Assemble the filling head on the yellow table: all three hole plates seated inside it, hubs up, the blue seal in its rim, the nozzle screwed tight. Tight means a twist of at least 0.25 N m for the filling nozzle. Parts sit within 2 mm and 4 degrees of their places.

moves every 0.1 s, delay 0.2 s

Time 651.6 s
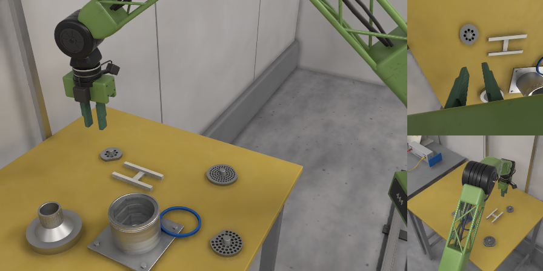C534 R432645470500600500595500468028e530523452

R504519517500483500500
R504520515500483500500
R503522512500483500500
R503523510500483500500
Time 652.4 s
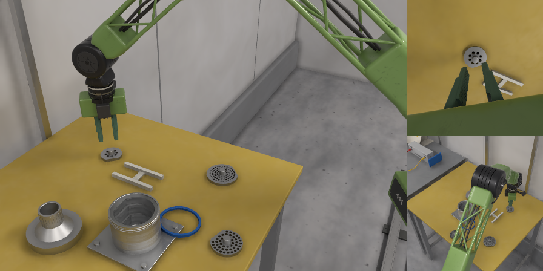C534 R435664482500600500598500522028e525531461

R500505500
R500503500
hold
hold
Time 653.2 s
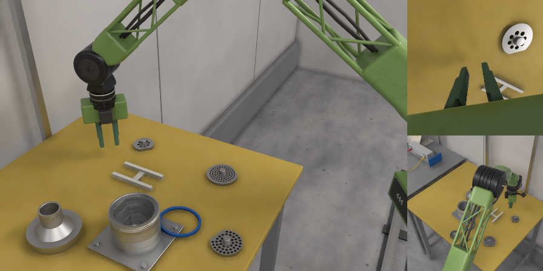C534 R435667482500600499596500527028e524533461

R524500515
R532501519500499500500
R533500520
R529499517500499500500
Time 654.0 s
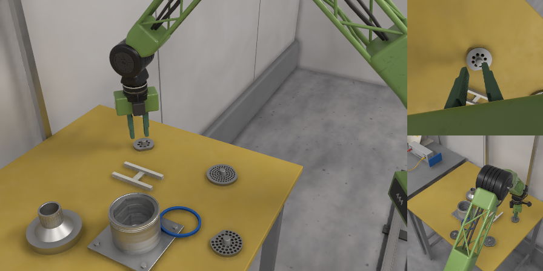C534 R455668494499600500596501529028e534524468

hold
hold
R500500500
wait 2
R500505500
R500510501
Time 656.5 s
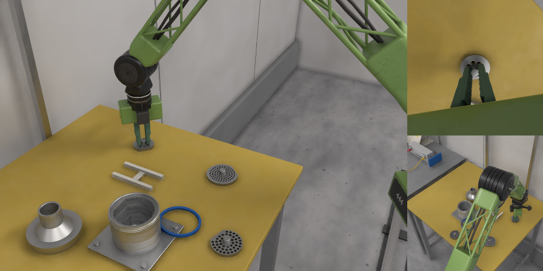C534 R456675495500600500596500530015e531527470

R500486499500504500500
R501481494500510500500
R501479488500515500500
R501481482500517500500
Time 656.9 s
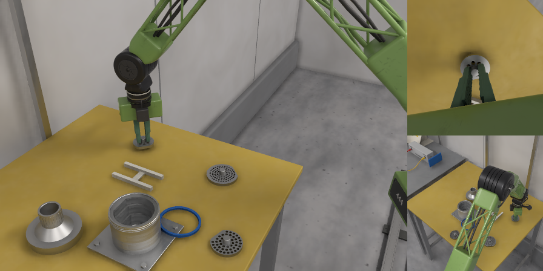C534 R456672495500600500596500527015e532526469

R502484479500518500500
R502487478500518500500
R502488478500518500500
R501490477500518500500
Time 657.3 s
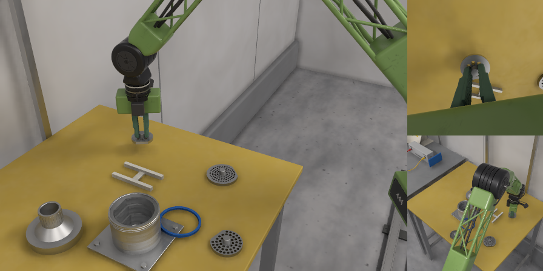C534 R457664488500600500600500501015e536520464

R502490476500517500500
R502490476500517500500
R502492476500518500500
R502493476499518500500
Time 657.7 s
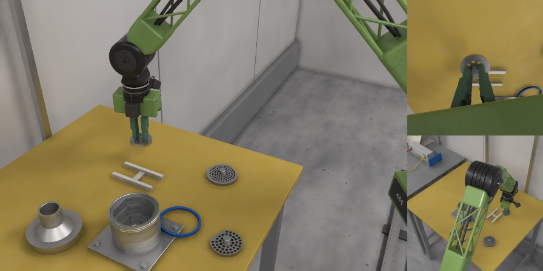C534 R458659477500600501597500474015e539516457

R502492475499518500500
R502492475500518500500
R502493476500517500500
R502493476500517500500
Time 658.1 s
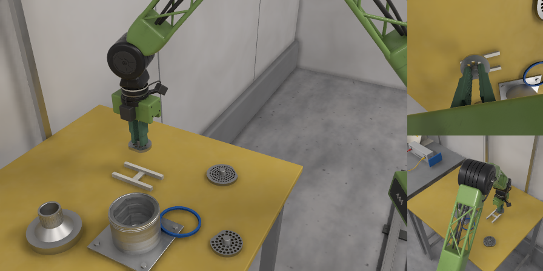C534 R458656466500600500585500448015e541513451

R502493476500518500500
R502493475500518500500
R502493475499518500500
R502493475499518500500
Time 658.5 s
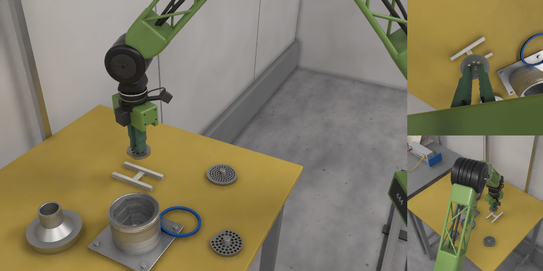C534 R459653456500600500568501427015e543510444

R502492476500517499500
R502493476500517499500
R501493475500518500500
R502493475500518500500
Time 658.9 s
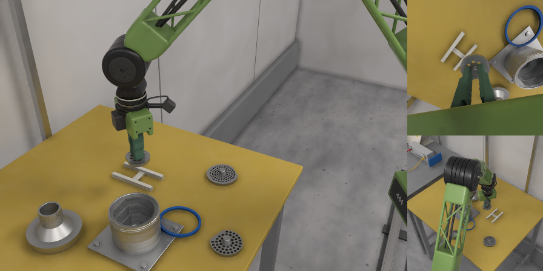C534 R460650445500600500545500411015e545508438

R502493475500518500500
R502493476500518500500
R502493476500517500500
R502493476500517500500
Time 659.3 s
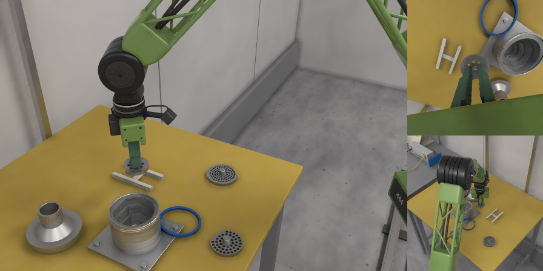C534 R461647433500600500519500402015e547507432

R502494475499518500500
R502495475499518500500
R501496475500518500500
R501497474500518500500
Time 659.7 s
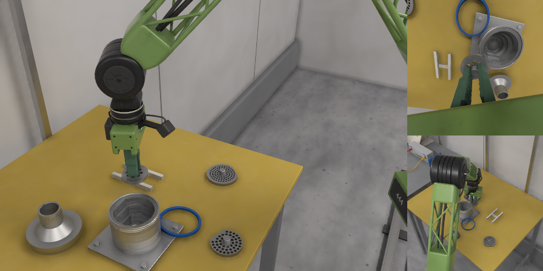C534 R462644422500600500491500400015e549505426

R502499476500517500500
R502503480500515500500
R501506485500512500500
R501507492500508500500
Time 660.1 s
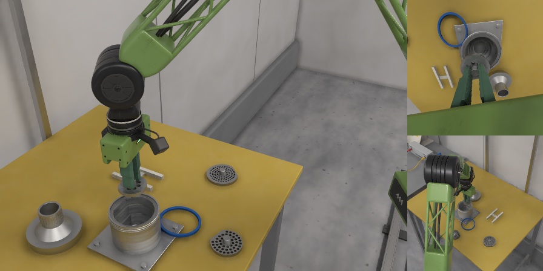C534 R462643411500600500464500407015e550505420

R501507497500504500500
R500505500
R499503500
hold
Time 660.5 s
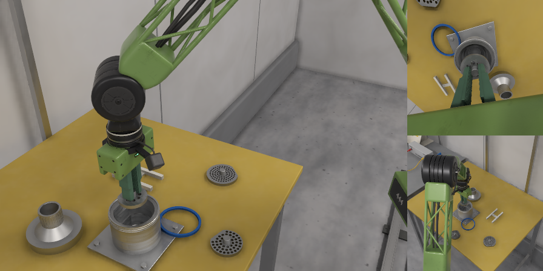C534 R463646407500600500453500412015e548506417

hold
hold
R500507501
R500514501
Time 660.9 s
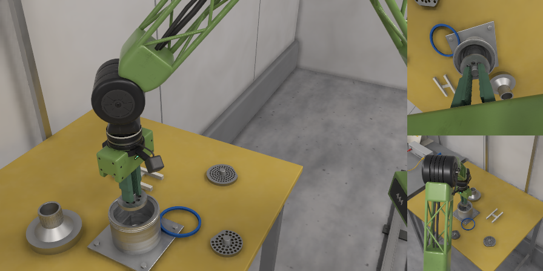C534 R463647407500600500452500412015e548506417

R500520501
R501523501
R500526500
R500525500
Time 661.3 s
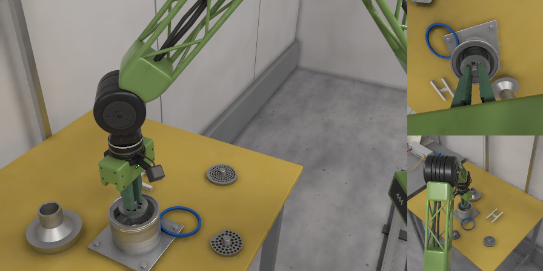C534 R463654407500600500452500412015e545509417

R500519500
R500514500
R500510500
R501509500
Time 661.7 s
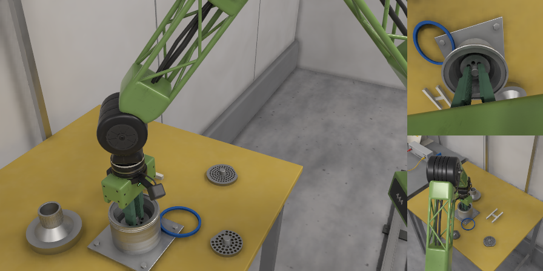C534 R462664407500600500452500412015e539514416

R500509500
R500508500
R500506500
R500504500
